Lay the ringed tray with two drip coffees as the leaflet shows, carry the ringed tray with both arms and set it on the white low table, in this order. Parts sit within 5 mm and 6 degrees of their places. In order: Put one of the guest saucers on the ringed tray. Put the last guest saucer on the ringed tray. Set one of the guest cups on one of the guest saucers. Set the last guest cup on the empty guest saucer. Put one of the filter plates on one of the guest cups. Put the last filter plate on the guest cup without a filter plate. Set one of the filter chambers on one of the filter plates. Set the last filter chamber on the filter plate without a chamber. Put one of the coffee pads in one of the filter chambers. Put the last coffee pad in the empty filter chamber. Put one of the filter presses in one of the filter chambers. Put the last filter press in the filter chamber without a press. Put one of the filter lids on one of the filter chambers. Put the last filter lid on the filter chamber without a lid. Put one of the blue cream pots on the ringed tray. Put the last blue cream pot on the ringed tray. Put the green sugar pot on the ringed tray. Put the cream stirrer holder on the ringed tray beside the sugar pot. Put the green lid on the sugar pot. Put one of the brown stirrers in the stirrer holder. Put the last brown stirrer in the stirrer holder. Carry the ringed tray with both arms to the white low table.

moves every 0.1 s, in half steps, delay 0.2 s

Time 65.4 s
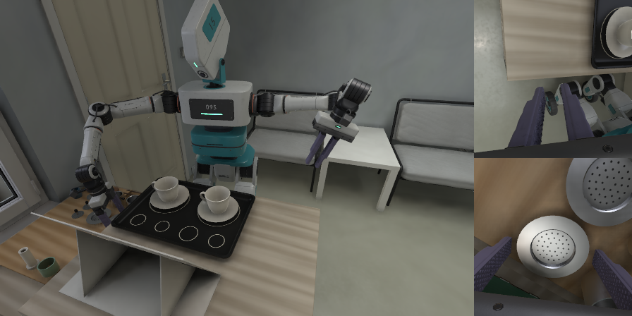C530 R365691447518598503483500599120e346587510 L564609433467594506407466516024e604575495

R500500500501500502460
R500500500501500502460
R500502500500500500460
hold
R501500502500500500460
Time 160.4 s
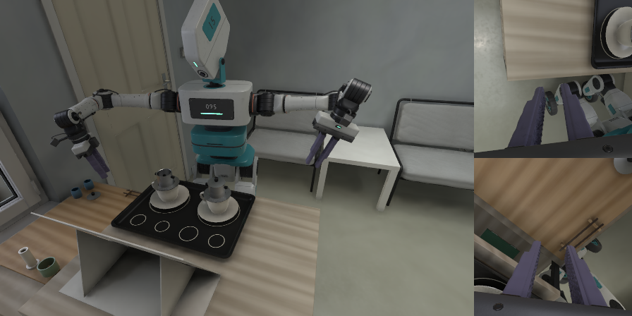C530 R351644471522597506474500597037e337581544 L564609433467594506407466516024e604575495

R417558545500506504500
R417556545500506504500
R418556546500506504500
R418558546498506505500
R417558545498506505500
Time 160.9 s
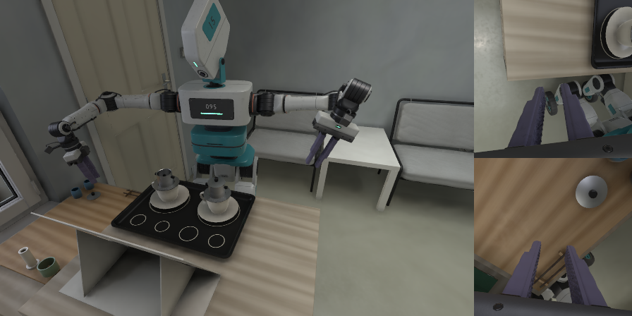C530 R328660484520598504479500598037e337586553 L564609433467594506407466516024e604575495

R423552542500506504500
R452532526
R486510508
hold
hold
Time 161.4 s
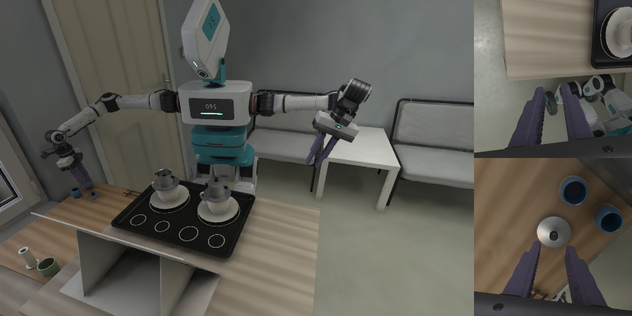C530 R311672494518598503483500599037e337587553 L564609433467594506407466516024e604575495

R506528499
R512556501
R510562501498500501500
R506550499
R504536500
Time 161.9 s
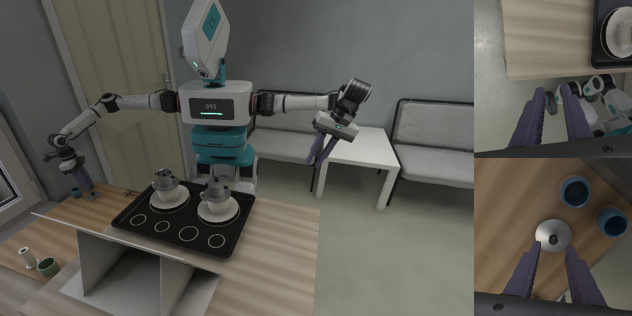C530 R312680494517598503483499599037e337587552 L564609432467594506407466516024e604575495

R502522499
R500512500
hold
hold
hold
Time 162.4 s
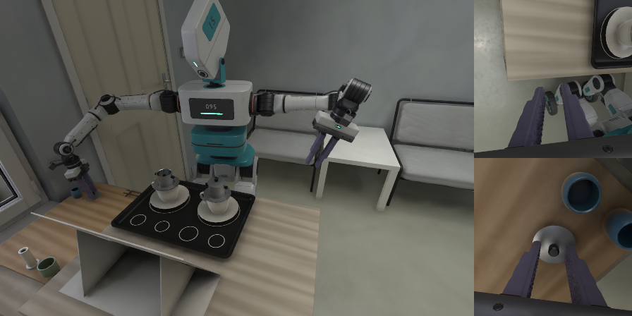C530 R313687494517599503483500599037e337588550 L564609433467594506407466516024e604575495

R500498500500500500464
hold
hold
hold
hold
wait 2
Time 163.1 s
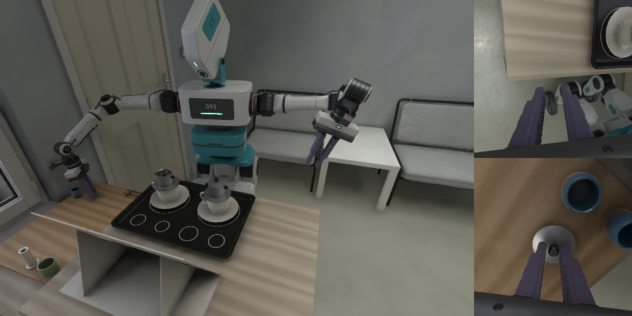C530 R313687494517599503483500599015e337588550 L564609433467594506407466516024e604575495

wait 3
R502474499
R507446496500498500500
R533440485500494500500
R560446472502488499500
R574448465502486499500
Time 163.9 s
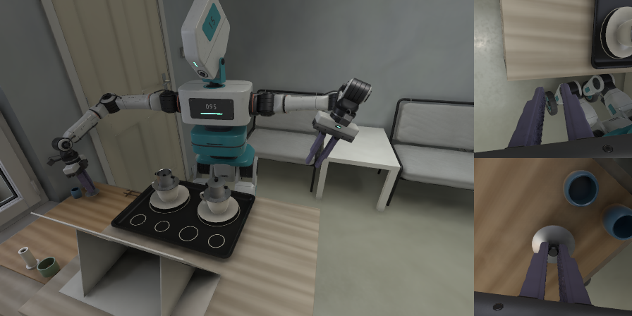C530 R316678492516599502481501598015e337587554 L564609433467594506407466516024e604575495

R580448464501486497500
R582448463499484498500
R582448463499484498500
R582448463501486497500
R581448461501486497500
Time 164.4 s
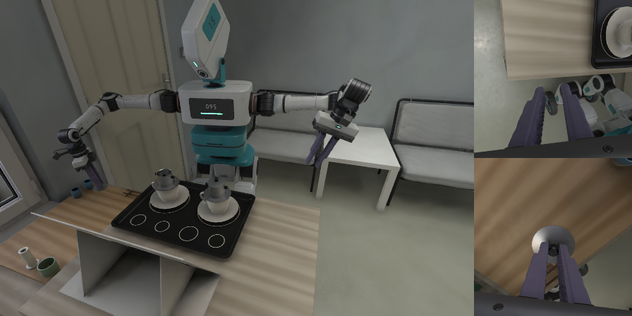C530 R338663482516599505467500595015e337586552 L564609433467594506407466516024e604575495

R581450461501484497500
R580450464502484499500e501480452 Le499500498
R580448464500484500500e504474448
R581448461499486498500
R580450464501486497500
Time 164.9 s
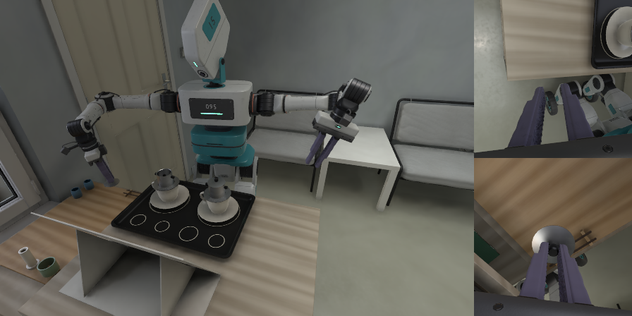C530 R360649471515599508454500589015e337582540 L564609432467594506407467516024e604575495

R579448462499484498500
R581448461500484500500
R582448463500486500500
R579448462499486498500e529464432
R579448462499484498500e535460434
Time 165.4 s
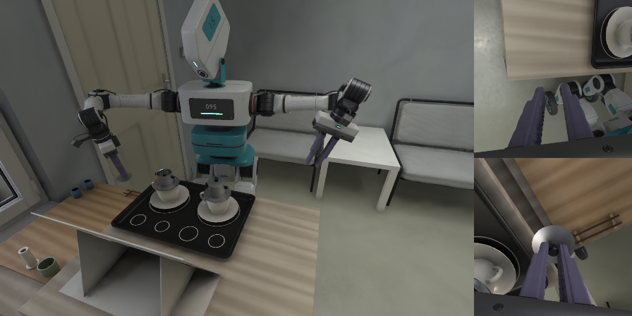C530 R383635461514599510442500581015e342575522 L564609432467594506407467516024e604575495

R581448461499484498500
R582450463500486500500
R580450464500486500500
R579448462499484498500
R579448462499484498500
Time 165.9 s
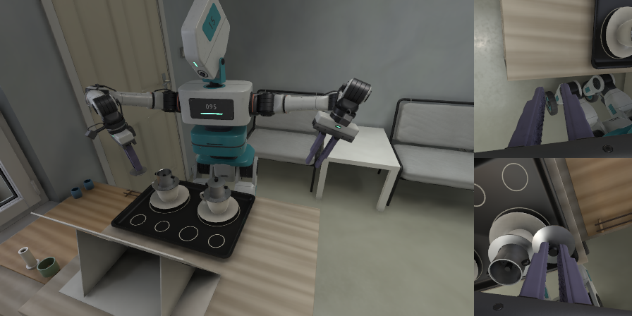C530 R405620450512598512431500572015e354565503 L564609432467594506407467516024e604575495

R574452465500486500500e564466450
R546472480500492500500
R515492494
R499500498
hold
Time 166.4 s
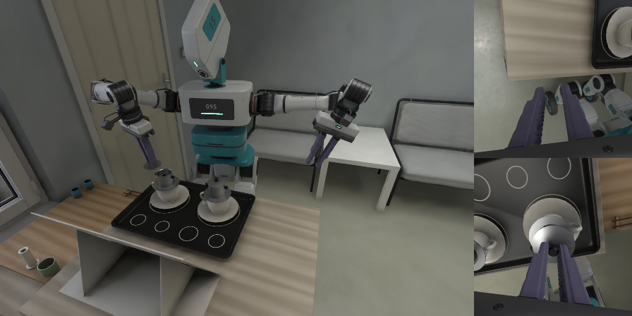C530 R420611443511598514424500565015e366558492 L564609432467594506407466516024e604575495

R502504504
R513516516
R524530528
R529536532
R525536530
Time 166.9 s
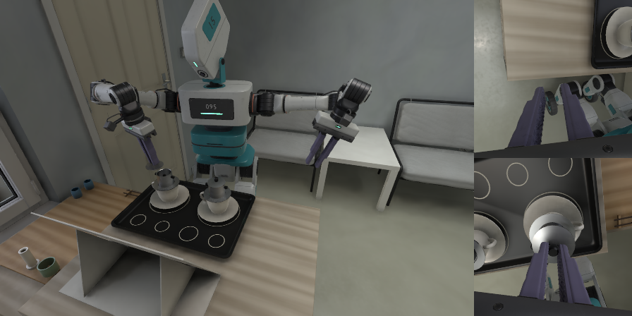C530 R423614447511598513424500565015e365560492 L564609433467594506407466516024e604575495

R514534517
R506530506
R501522502
R500514500
hold
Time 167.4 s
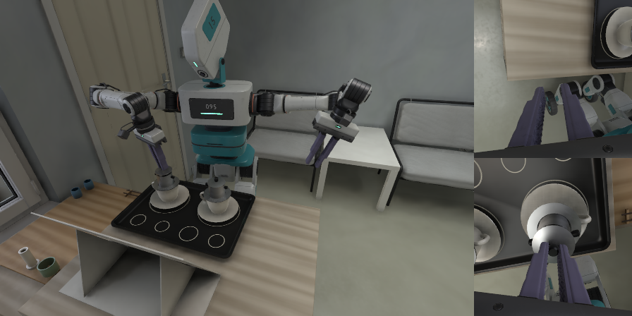C530 R427623451512598514424500565015e364563492 L564609432467594506407466516024e604575495

hold
R500500500
hold
R500500500500500500515
R500500500500500500514
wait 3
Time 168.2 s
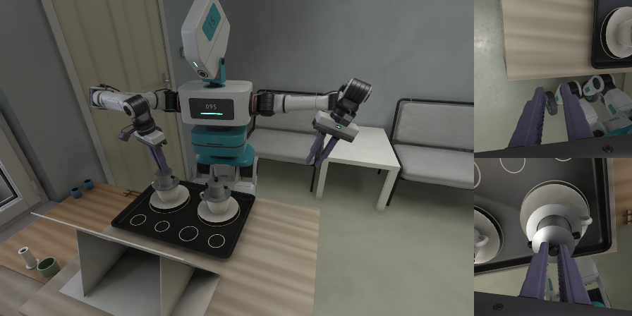C530 R427624451512598514424500565029e363563492 L564609433467594506407466516024e604575495

hold
R495472503500504500500
R487448505500512500500
R466460509501532497500e472484536
R445486516504550495500e451498556
R435498519503560494500
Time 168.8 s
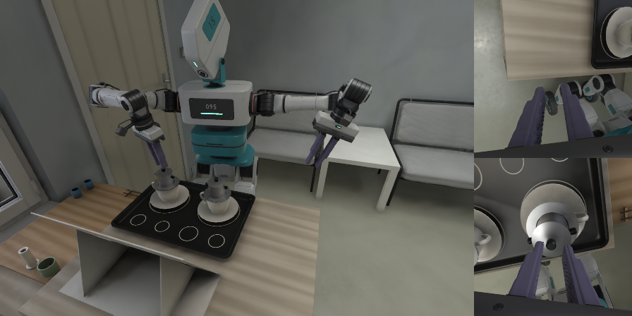C530 R424617451513598513429500570029e361561496 L564609433467594506407466516024e604575495

R436500521503562494536
R435500519503560494500
R434500517503560496500
R434500517502560495500
R433500518502560495500
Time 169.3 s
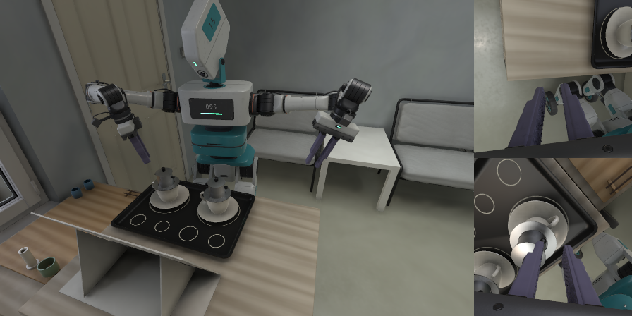C530 R406616457524597504478501598029e346565516 L564609433467594506407466516024e604575495

R432500516502560495500
R432498516499560494500e477524576
R432500516497562495500e482526576
R432502516498562496500
R431506515498560496500
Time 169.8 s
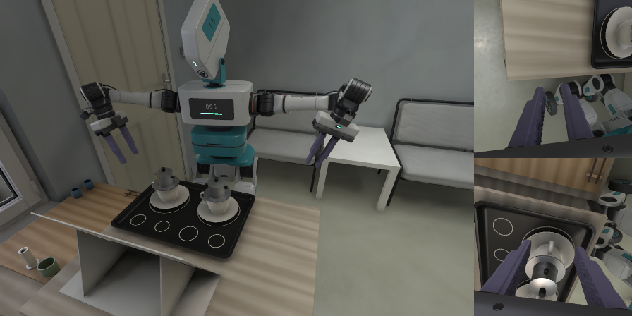C530 R388616461528595488537501593065e338573537 L564609432467594506407466516024e604575495

R432508514497560495500
R432512514495560496500
R433516515496560497500
R433522515496560497500
R435526514495562498500
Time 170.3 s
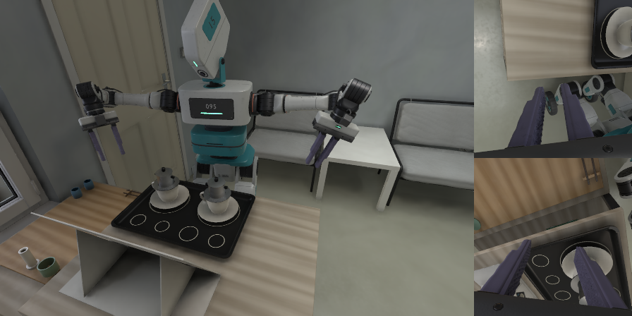C530 R369618466520593470582500557065e337583555 L564609433467594506407466516024e604575495

R435528514495562498500e511536546
R437532514495560498500e511534537
R438538515496560500500
R439542517494562501500
R439544517494562501500
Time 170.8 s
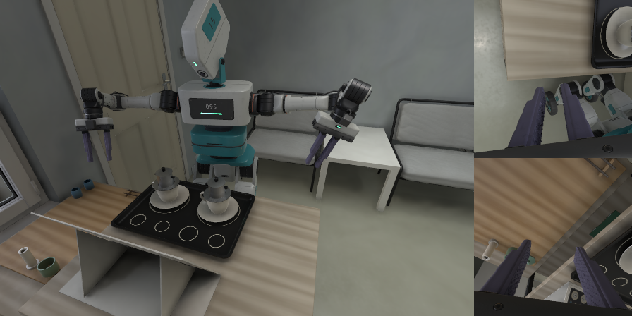C530 R351626470501591459600499501065e340593568 L564609433467594506407466516024e604575495

R439544517495560503500
R440546519495560503500
R440546519495562503500e504506507
R441546521496562505500e499500498
R441544521496562505500e495492491
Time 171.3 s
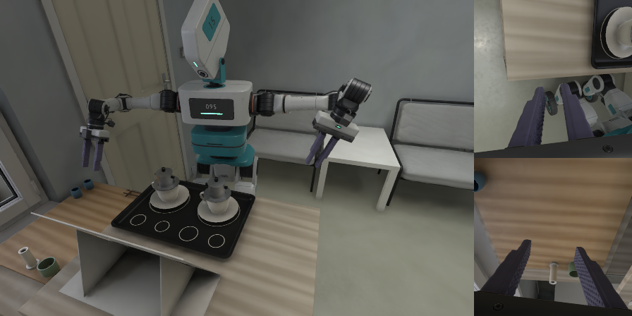C530 R334639475475589461584499445065e342595574 L564609432467594506407466516024e604575495

R442546522496562505500e492488481
R442544522498562505500e488488470
R443544524498560505500
R443544524497560506500
R444546528499562507500
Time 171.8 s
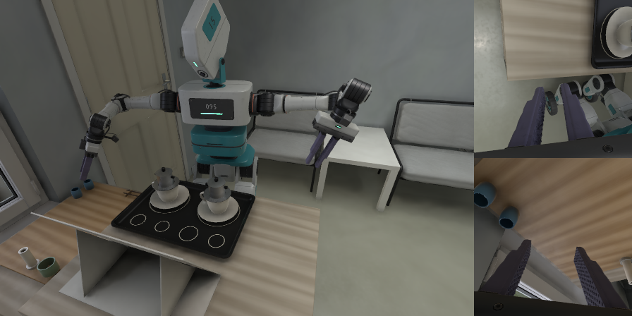C530 R317651481453586480539500408065e340592568 L564609432467594506407466516024e604575495

R446546527501562506500
R446546527501562506500
R449546527501562506500
R451544527501560506500
R455540522501556506500
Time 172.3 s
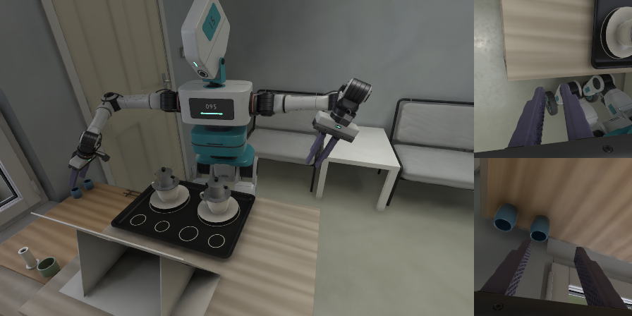C530 R302664488445583511480500402065e337586550 L564609433467594506407466516024e604575495

R473524512499534503500
hold
R501500502500500500500
hold
R496502502
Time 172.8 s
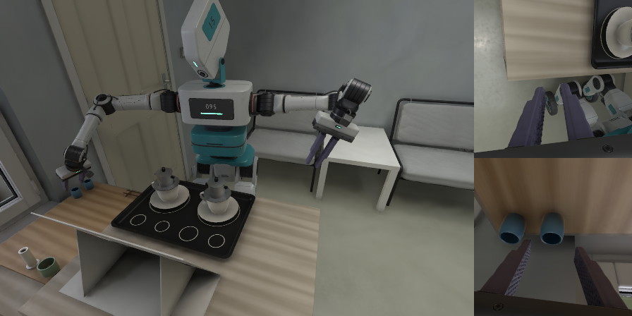C530 R294671492449581529449500414065e337585540 L564609433467594506407466516024e604575495

R479516516
R465532528501500502500
R473540521
R489540508e502514492
R496538502e503518489
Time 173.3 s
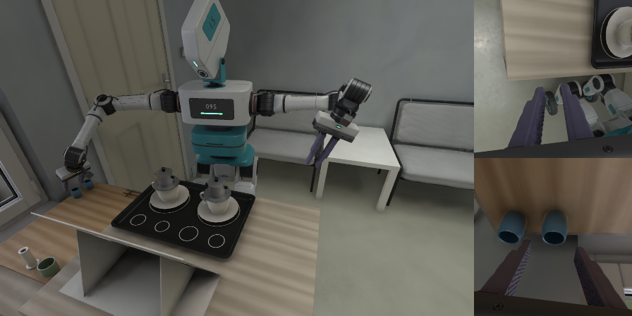C530 R289676496449581530449500414065e337586540 L564609433467594506407466516024e604575495

R498538501e502516487
R500532500
R500524500
R502512499
hold
